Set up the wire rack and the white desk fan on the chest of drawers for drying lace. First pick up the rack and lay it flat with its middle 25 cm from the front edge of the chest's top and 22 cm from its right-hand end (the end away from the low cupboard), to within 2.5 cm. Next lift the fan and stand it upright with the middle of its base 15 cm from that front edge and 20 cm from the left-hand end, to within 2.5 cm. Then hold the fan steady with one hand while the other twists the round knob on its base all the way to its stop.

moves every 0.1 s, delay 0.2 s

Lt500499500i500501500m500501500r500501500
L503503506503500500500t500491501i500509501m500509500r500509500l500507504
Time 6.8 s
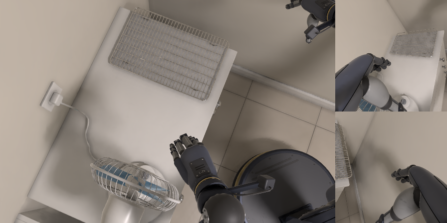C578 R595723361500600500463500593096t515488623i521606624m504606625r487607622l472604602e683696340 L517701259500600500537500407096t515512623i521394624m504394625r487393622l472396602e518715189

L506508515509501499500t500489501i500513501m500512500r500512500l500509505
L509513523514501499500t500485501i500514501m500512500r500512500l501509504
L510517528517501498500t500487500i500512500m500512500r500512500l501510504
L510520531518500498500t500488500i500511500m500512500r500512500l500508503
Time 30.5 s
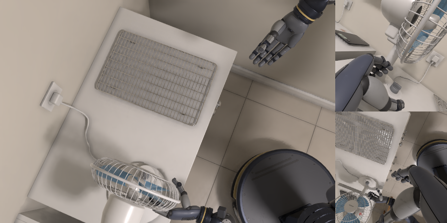C578 R559709332428516432510599513096t515488623i521606624m504606625r487607622l472604602e665696334 L492777238447519583584526548070t515496625i521411625m504411625r487410621l473411609e600773161

R495499497486507503500 L480493475508504506500e502533556
R495499496485507503500 L484493480507503506500e490516529
R496499495487507502500 L491495488e491507511
R498498496491505502500 L497497496e497502503
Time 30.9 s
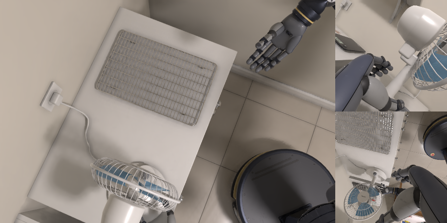C578 R557708331421499439506599491096t515488623i521606624m504606625r487607622l472604602e668702336 L483773227451503587584528546070t515496625i521411625m504411625r487410621l473411609e604788184

R499499498495503501500 Le499500501
R500499501498501501500 L500499501500500501500
R500500501 L500500500
hold
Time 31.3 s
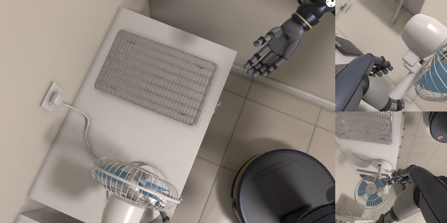C578 R556708329417491445503598479096t515488623i521606624m504606625r487607622l472604602e670704337 L482772225452500588584528546070t515496625i521411625m504411625r487410621l473411609e603789185

L499500503e498498495
L493500513e490498492
L487500523e483499494
L483501529e478500498
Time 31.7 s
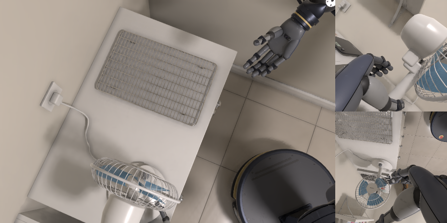C578 R556708330417490445502598479096t515488623i521606624m504606625r487607622l472604602e670704337 L481772226452500588584529546070t515496625i521411625m504411625r487410621l473411609e601789184

L482501531
L483501532
L484500532
L485501529
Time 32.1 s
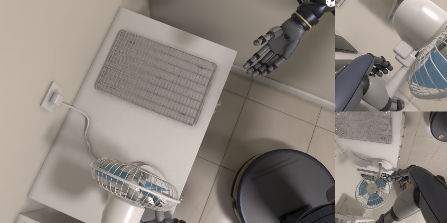C578 R555708330417490445502598479096t515488623i521606624m504606625r487607622l472604602e670704337 L474773239452500588584529546070t515496625i521411625m504411625r487410621l473411609e591790186

L487500523
L493500512
hold
hold
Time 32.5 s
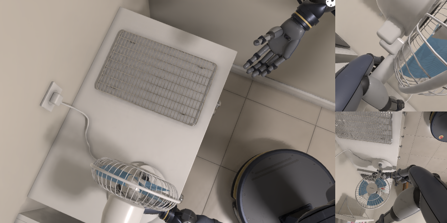C578 R555708330417490445502598479096t515488623i521606624m504606625r487607622l472604602e670704337 L468773250452500588584529546070t515496625i521411625m504411625r487410621l473411609e585791191

hold
L500500500t501492500i500509500m500509500r500509500l498505501
Lt503477500i500510501m500509501r499511501l498513502
Lt502477501i502511501m499511500r497513499l498513502
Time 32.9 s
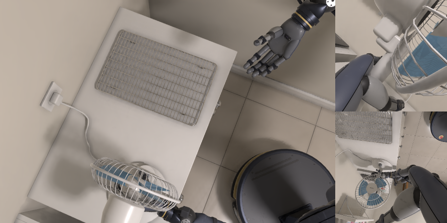C578 R556708330417490445502598479096t515488623i521606624m504606625r487607622l472604602e670704337 L468773250452500588584529546070t515496625i521411625m504411625r487411621l473411609e585791191

Lt504471496i502514499m500513497r498513498l499513501
Lt504470491i502514498m501513497r500513497l500513500
Lt505471489i500513498m501513496r502512497l501512499
Lt504473486i500513496m501512495r502512496l502511499
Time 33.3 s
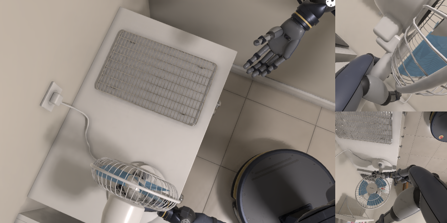C578 R556708330417490445502598479096t515488623i521606624m504606625r487607622l472604602e670704337 L468773250452500588584529546024t518466624i523427625m504427624r485428620l470427611e585791191

Lt504478487i499513496m500512495r502512495l504511498
Lt503483489i499512496m500511494r501511495l504510497
Li498513496m500511494r501511494l504510497
Li498513495m500510493r501510494l504510496
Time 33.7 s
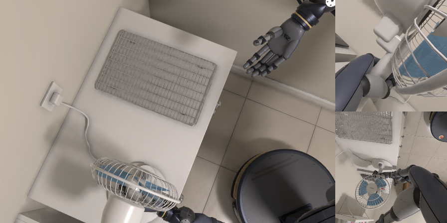C578 R555708330417490445502598479096t515488623i521606624m504606625r487607622l472604602e670704337 L468773250452500588584529546000t522441613i524435624m505442618r488443615l473442609e584791191

Lt502482487m501510492r502510493l504510495
L501498500t502483488m501509492r502509493l504509495
R499499498496502500500 L500489501499499500500m501509491r501509492l503509494
R498499497491505501500 L500479502498499500500t502486490i497516495m500508491r501508492l503509494
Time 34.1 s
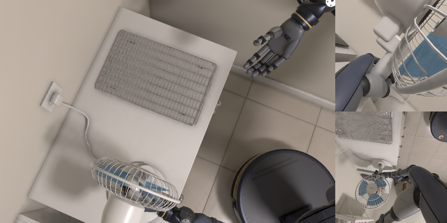C578 R555708330417490445502598479096t515488623i521606624m504606625r487607622l472604602e670704337 L468773250452500588584529546000t523438613i525433624m505456609r490456607l478455604e584791191

R497499495487507502500 L500473503497499500500m500507491r501508491l503508493
R498498494485507503500 L501466505497497501500t503485488i498515495m500507490r501507491l503508493
R500498495485508503500 L503469506496492500500
R500498495484508502500 L503478506496487499500m500505490r501506491l505507492
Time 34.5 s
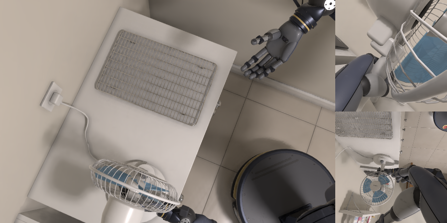C578 R553707328414481453499594465096t515488623i521606624m504606625r487607622l472604602e672709338 L467766251451502587583529547000t521438613i524433624m505465598r491466597l480465597e579786182

R499499495484508502500 L502488506497485499500m500505490r501505490l505506492
R497499494484508502500 L501493505497484500500m500504491r501505490
R497499494484508502500 L501496505497483499500m500502493r500504491
R499499494485508502500 L502497505498484499500r500504490
